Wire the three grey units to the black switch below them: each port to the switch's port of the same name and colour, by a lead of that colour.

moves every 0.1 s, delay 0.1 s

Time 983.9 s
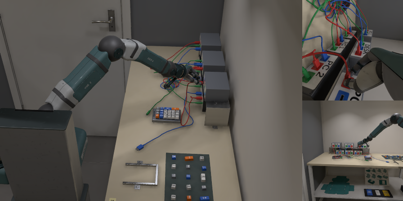C537 R562751634578563495510495599002t516535624i516559625m507545563e465666562

R505501499
R506502498500501500500
R506502498
R507502499
hold
hold
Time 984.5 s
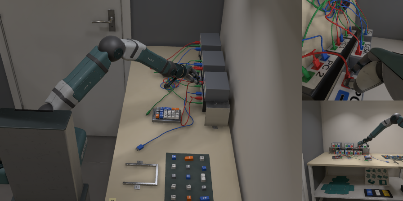C537 R562751634578563495510495599002t516535624i516559625m507545563e465666562

hold
R506502498
R507502497
R508502497
R509502497
hold
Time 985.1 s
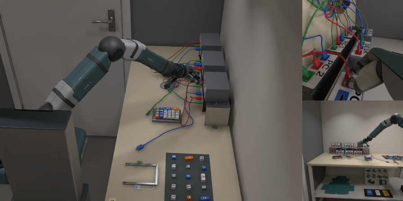C537 R562751634578563495511495599002t516535624i516559626m507545563e465666562

hold
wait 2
R506503497
R507503496
R508503496500501501500t505534483
hold
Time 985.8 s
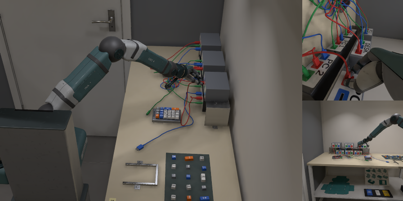C537 R563751634578562494511495599002t515535624i516559626m507545563e466667562

R508503497
R508503497
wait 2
R506502498
R503502499500500500500
R501501500
R499500501500499500500
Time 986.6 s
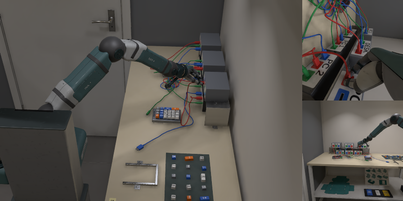C537 R563751634577563494511495599002t516535624i516559626m507545563e466666562

hold
hold
R500500501t504524490i504475489
Rt501509497i501491497
Rt500499500i500501500
Rt500498500i500504500
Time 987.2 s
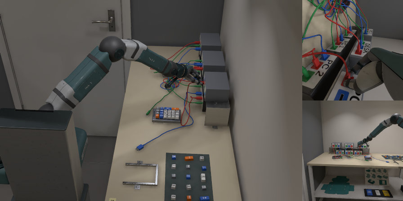C537 R563751634577563495510496599004t515533624i516559626m507545563e465666562

Rt501497500i500506500
Rt500494500i499508500m500498503
R500500499500500500500i499505500m500499504
Ri499502500m500500506
Rt500499500m500499504
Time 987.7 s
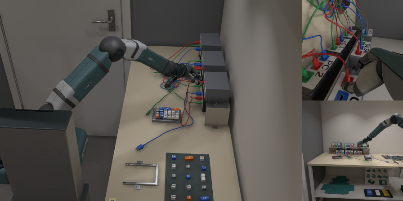C537 R563751634578563495510496599015t515526625i515567626m507544567e465666562

Rt501501500m500498505
Rt500501500i500499500m500499504
Rm499501504
Rm499500502
Rm500501502
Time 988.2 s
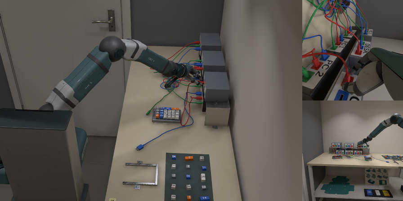C537 R563751634578563495510496599013t515527625i515567626m506543573e465666562

hold
R499499500i500501500
R496494500
R490487500500499500500
R484479501500498500500
R480475501500498500500
R481478501500498500500
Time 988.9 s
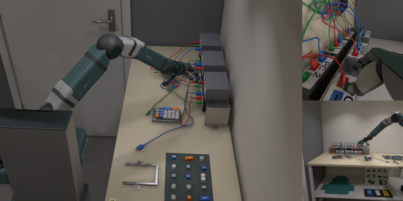C537 R559747634578563496509496599014t515527625i515568626m507544574e462662561

R485483500
R492490500500499500500
hold
hold
hold
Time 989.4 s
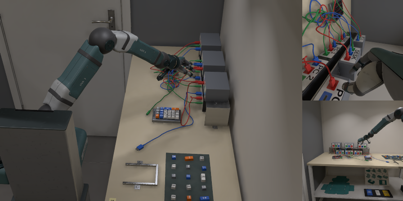C537 R553739635578563498507495600014t515527625i515568626m507544574e457656559

R491502500502501502500t500505499i500495499
R481503500504501505500t502519495i502482495m500500498
R469504501506502508500t501507498i501493498m500500499
R462506501508504511500t502518494i503483494m500500498
R458510500512507516500t500499501i500501501m499500500
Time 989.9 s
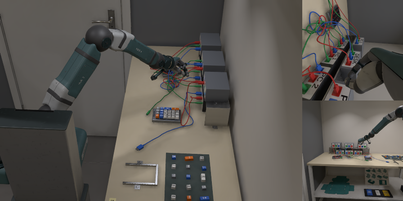C537 R541741635571571500511488599000t516540621i517555622m507544573e453652558

R458512499515511520500t501510497i502490497m500500498
R466514498517515523500t499490503i498510503m500500502
R476515498518518525500
R483515498518519525500
R486515497517520525500
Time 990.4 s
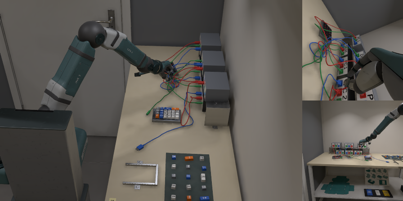C537 R526748635543590509540472587003t515534624i516561625m506544574e449649557

R486515496517521525500
R487516496517521524500
R486517496517521524500
R485518496516522524500
R483520496516522524500
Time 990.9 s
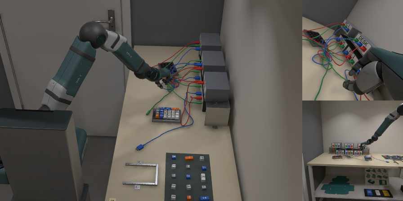C537 R516758633506595531583478552007t515531624i516563625m506544575e450650557

R482523496516522523500
R480528496514519520500
R481531496511516517500
R487529498506509510500
R494524499502504504500
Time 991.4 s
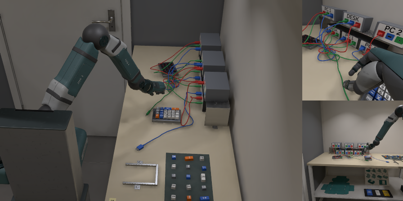C537 R507770632490586551597498522007t515531624i516563625m506544575e451653561

R499514500
R500505500500500500500
hold
R500499500
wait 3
R500499501
hold
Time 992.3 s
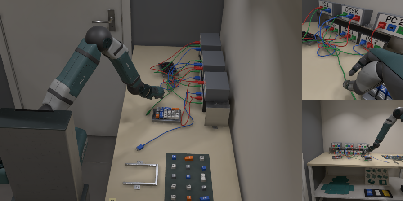C537 R506775632490585552598499521007t515531624i516563625m506544575e453656564

hold
hold
R502509500
R504518499500501500500
R504521499
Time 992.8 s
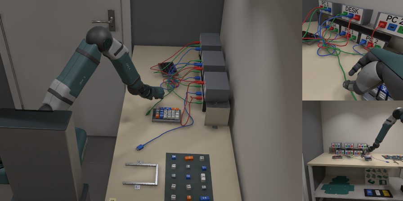C537 R507778633490585552598499521007t515531624i516563625m506544575e455659565

R502518499
R500516500
R500514500
R500509500
R500504499
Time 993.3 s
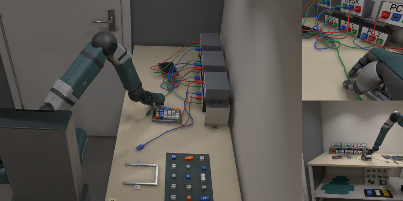C537 R508785633490585552598499520007t517532624i516563625m506544575e458664568

Rt498499500
Rt498502500i500498500m500500499
Rt499508498i501492498m500500497
Rt500517495i502484495
R500503501t501525491i504478491m500500497
R500502508500499500500m500500497
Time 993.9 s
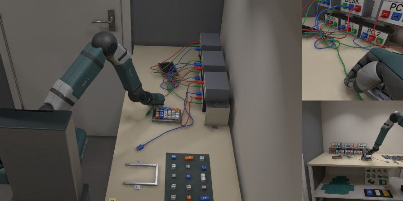C537 R507786633490585552598499520000t517542622i517552622m507544572e458664568

R498501515500498500500m500500497
R496501522500497500500t500516493i501485493m500500497
R495501525500496500500i500484493m500500497
R494501526500496500500t501516493m500500497
R494502527500496500500t501517492m500500497
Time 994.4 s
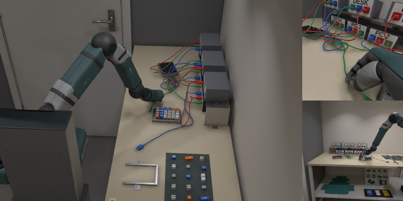C537 R506785642487585551597499525000t517543622i519552623m507544567e457666571

R493501527500496500500i500483491m500500497
R492501527500496500500m500500497
R492501526500496500500m500501498
R491502526500496500500t503517493i503483492
R492502524500496500500
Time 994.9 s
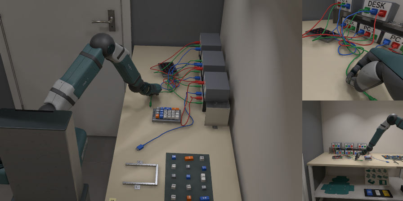C537 R502785655484585550595499532000t515543622i517552623m507545563e455670576

R493502521500497500500t503518492
R495502513
Ri503482491
hold
Rt503518492
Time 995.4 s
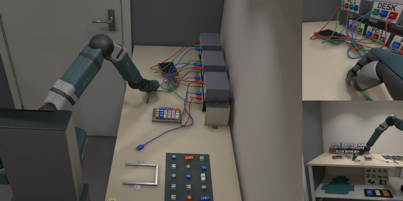C537 R500785661482585550594499535000t515543622i517552623m507545563e453672579

hold
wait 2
Rt503518492
Rt502510495i502490495m500500502
Rt501495500i500503500m500499503
Rt500485502i498513502m500499509
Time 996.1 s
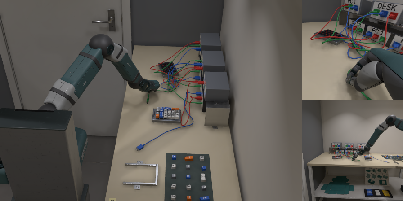C537 R500785661482585550594499535000t515542622i517553623m507545565e453673579

Rt500484503i498515503m500499506
Rt500486503i498517503
R500503500t499489502i498515503m500500502
Rt498492501i498513502
R500502500t498493501i498511502m500500502
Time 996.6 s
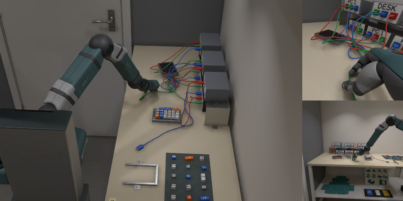C537 R500785662482585550594499535012t516527624i516564625m507544572e453672579

R501497500t498495500i498511501m499500502
R501489498t498497500
R500479491503503501500t499501500
R497473482506506502500t501508499i501492499
R496473475509508502500t502521495i503477495m500500498
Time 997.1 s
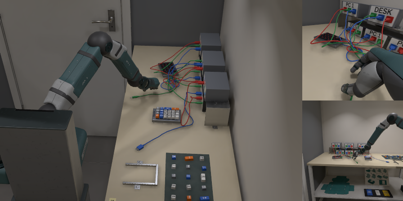C537 R500779659483583553595499532021t515523625i514575626m506544574e452669577

R496477473509508503500t501506499i501493499m500500501
R496483477508507503500t501515495i502485495m500500499
R497488483506505502500t499491502i499507502m500500502
R498494491503503501500
hold
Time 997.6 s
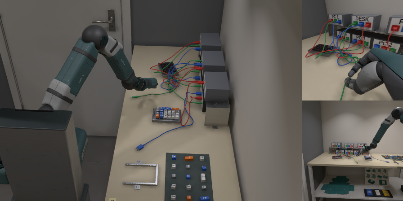C537 R498769648487575565598499520006t515532623i516563625m506544574e449658569

R500500499
R500500500500500500500
hold
Rt500495501i499507501
Rt500484502i499519502
Rt500471501i499531500
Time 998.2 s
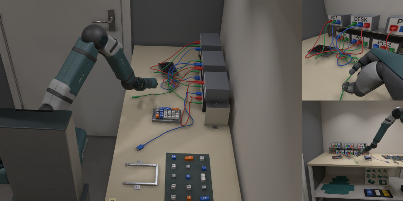C537 R498769648487575565598499520021t515522625i515573627m506544575e449657568

Rt500467498i500532497
Rt500475497
hold
Ri501503499
hold
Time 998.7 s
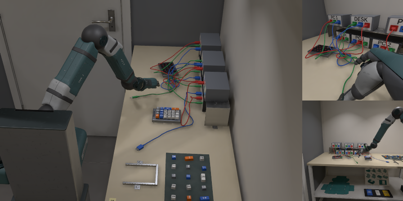C537 R498769648487575565598499520072t515488623i515605624m506544575e449657569

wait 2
R499500500498497497500t500504501i499492502
R497500501495493493500t500511501i499481497
R494501501491488488500t501514501i500483496
R493501502489484484500t500512498i500486489
R491501503486481480500t500511492i501488485
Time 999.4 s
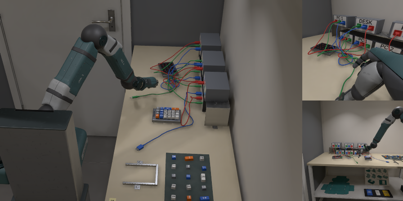C537 R497769648489580559595492529053t515498624i515588622m506544575e448657569

R490500503485478478500t500512485i501489489
R489500503484477477500t501511485i502490494
R489501503484477477500t501511489i501491498
R489501504484476477500t501511495i501494499
R488501504485476476500t501510498i501495500
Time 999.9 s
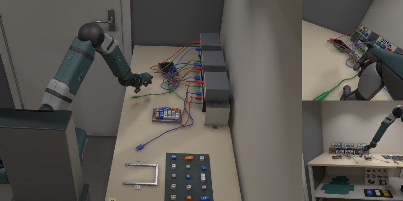C537 R492770649507595531565472570024t516518607i517570608m506544575e445656569

R488501504485476476500t500503499i500498499m500500499
R488502503485476476500t501508497i502489495m500500497
R489502503485476476500t500501500i500499500m501500500
R489502503486476476500t500502501m500500501
R488503504487476476500t500502500i500499501m500500501
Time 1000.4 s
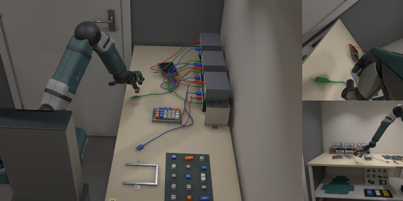C537 R488771649535592516522475594010t517528605i518562605m506544573e442655571

R488504503487477476500t501512496i502488495m500500497
R489506503488479478500t501500500i499501500m500500501
R491508502490482481500t500497501i499505502m500500501
R494513501493488488500
R497516501497494494500
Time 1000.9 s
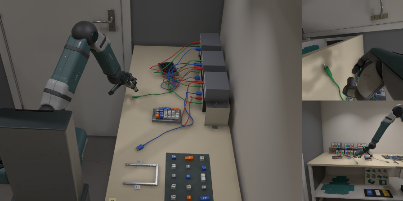C537 R484773651563576517478496598007t518531605i518563606m506543574e439656574

R499512501499498498500
hold
hold
hold
R499510499501499498500
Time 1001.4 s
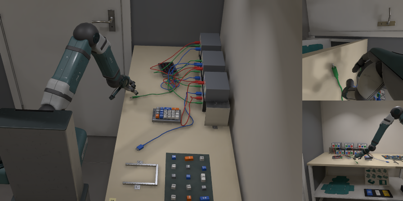C537 R484777651566573518473501596011t517528606i517565608m506543574e440659576

R499519499501498496500
R499522499501498496500
R500518500
R499516499501499499500
R499514499
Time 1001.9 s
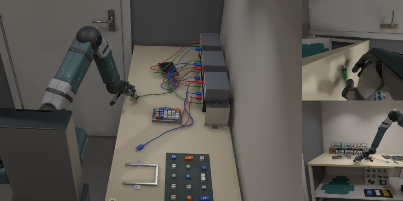C537 R483785651569570521470501596011t517528606i517565608m506543574e442665580

R500509500
R500503500500500500500
Rt500500501
Ri500501501
Rt501504501i501496501
Rt501505500
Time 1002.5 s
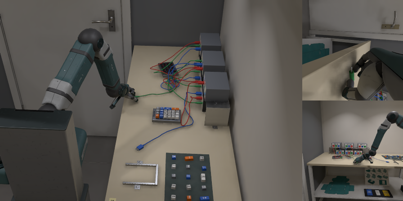C537 R483788651569569521470500595011t517528606i518565607m506543574e443668582

Ri501495500
Ri500495500
Rt500502500i500495500
Ri500495500
Rt500497500i501495500
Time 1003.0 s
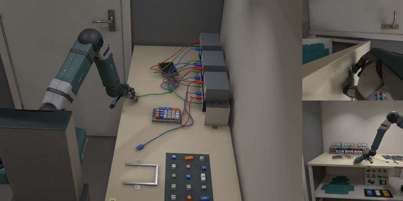C537 R483788651569569522470500595004t517533606i518561608m506543574e443668582

Rt500496500i501495500
Ri501495500
Ri500495500
Ri500495500
Rt500501500i500499500
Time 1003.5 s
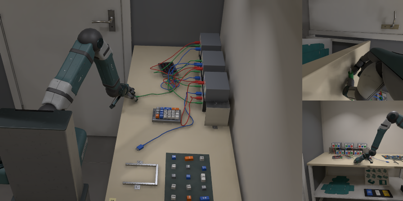C537 R483788651569569522470500595004t517530606i519556608m506543574e442668582

Rt500503499i500498498m500500499
Rt501505499i501497498m500500497
R501503499499500501500
R501502499498502504500m500500497
R501503499498505509500t500502499m500500497
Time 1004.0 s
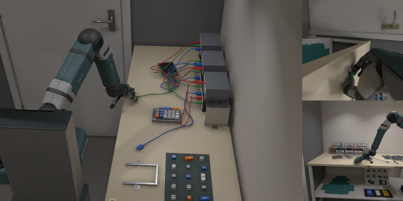C537 R483788651569570521470500596001t518533606i519555607m506543571e443667582

R501503499497509514500m500500497
R501503499496513518500m500500497
R501503499496517522500
R501503499498521524500m500500497
R501503499500523524500
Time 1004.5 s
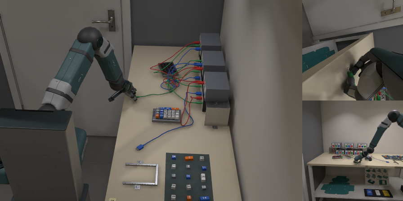C537 R483788651551585507488499599001t517534606i519555607m506544567e443665580

R501503499501524523500
R501503499503525521500
R501503499504526520500
R501503498506526519500
R501503498508527518500
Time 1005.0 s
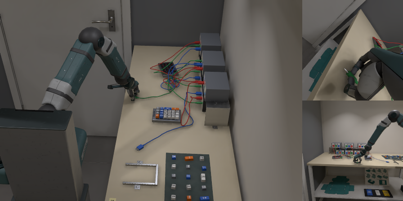C537 R482789650515599497530499595000t517534606i519555607m506544565e444665579

R502502498510527517500
R501502498511527517500
R501502498513526516500
R501502498515526515500
R500503498517525514500
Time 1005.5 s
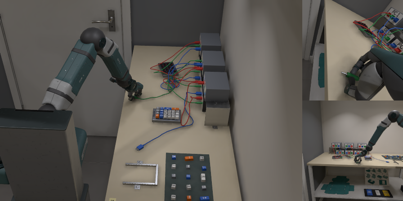C537 R481790650487598515570499571000t517534606i519555607m506544565e446665578

R500503498519523513500
R499503499521522512500
R499504499523520512500
R499504499523517510500
R500504499522514508500
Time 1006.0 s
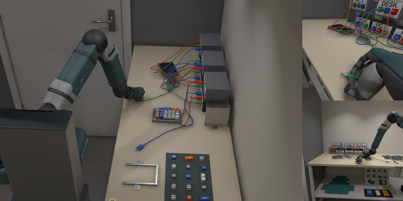C537 R480789651479582553592498538000t517534606i519555608m506544565e447668579

R500503499518510506500
R500503499513506504500
R500503500507503502500t500502499i500495498m500501500
hold
hold
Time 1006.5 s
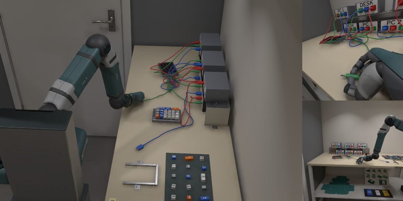C537 R481789652483563576597499523000t518534606i519555608m506544564e449674582

hold
Rt501506497i502491496m500500501
R500502500t501511494i503487493
R500497500t501514493i503485491
R499490500t501514492i503485490m500500499
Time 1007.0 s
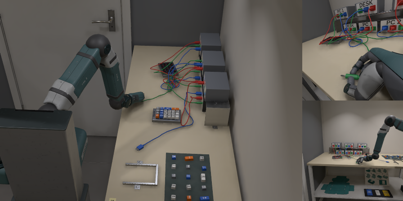C537 R481789652483562576597498523000t518534606i519554608m506545564e450674582

R499482500t501513493i503486491
R499477500t501508495i502490494m500501498
R500479500t501507497i502492496
R500483500
hold
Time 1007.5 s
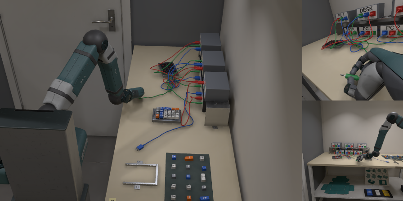C537 R480781652483562576597499523001t518534607i520554609m507545563e447667579

R500496500i500492495
R500500500
hold
hold
hold
